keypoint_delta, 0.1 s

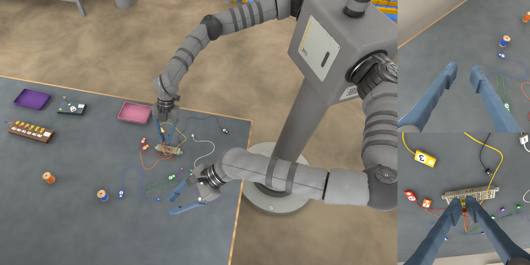R -155 966 594, -10 91 -39, 97 0 -23, 7. L -93 829 277, -73 64 -24, -31 0 95, 24. Camera 1016, -1 84 55, 100 2 0

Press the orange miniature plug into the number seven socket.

R500501501495500501504500499 L500500500
